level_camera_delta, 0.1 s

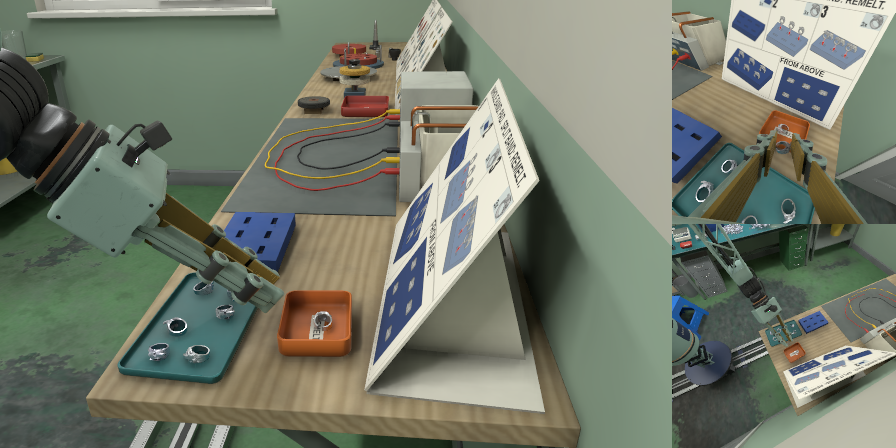R -103 363 576, 68 71 16, 22 1 -97, 28. Base. Camera 1295, -1 44 90, 100 2 0

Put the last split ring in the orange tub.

R533504502498509506492 B500500500
